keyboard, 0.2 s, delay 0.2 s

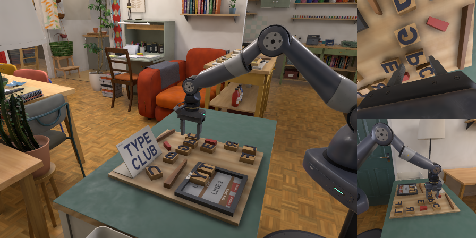R 63 468 940, 0 100 0, -87 0 50, 66. Base. Camera 540, 1 39 92, 100 -2 0

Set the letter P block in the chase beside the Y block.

> f15 s1
